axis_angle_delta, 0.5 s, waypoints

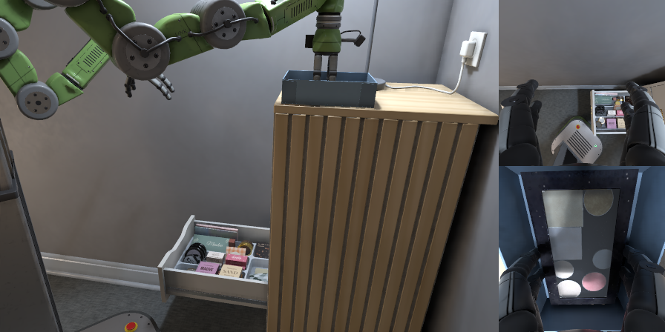R 647 -258 723, 0 -1 -100, -70 -71 0, 118, tips 18 -67 147, 18 67 147, -18 67 147, -18 -67 147. L 371 298 654, 39 38 -84, 68 -73 -1, 126, tips 18 74 147, 18 -74 147, -18 -74 147, -18 74 147. Camera -19 -894 894, 52 76 -40, 83 -56 1

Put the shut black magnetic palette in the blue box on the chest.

right position: 0.0 0.0 -0.5; rotation: -0.18 -0.97 -0.18 0.2; gripper: 10.3; thumb: 0.0 1.4 0.3; index: 0.0 -2.2 0.4; middle: 0.0 -2.2 0.4; ring: 0.0 2.2 0.4
left position: 0.0 0.0 0.0
